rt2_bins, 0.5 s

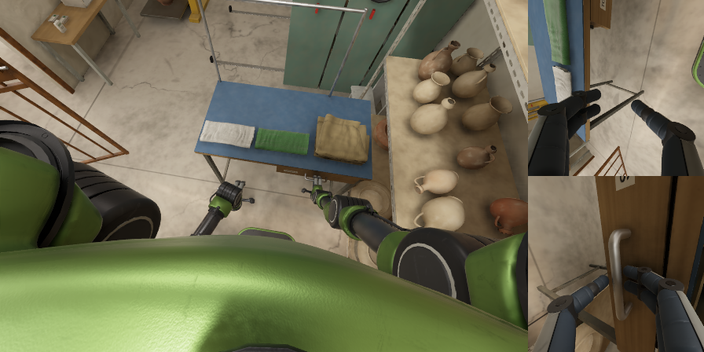R 511 -226 719, 85 0 -53, 53 0 85, 20, tips 0 -18 146, 12 19 147, -12 18 147. L 339 163 886, 61 0 -79, -79 0 -61, 42, tips 0 30 146, 12 -29 147, -12 -29 146. Base. Camera 87 9 1800, 35 6 -94, 16 -99 0

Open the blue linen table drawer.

0 128 128 128 128 128 128 227 128 130 128 128 125 128 128 126 128 128 128 128 128 128 128 170 128 128 128 128 128 128 128 128 128 128 128 128
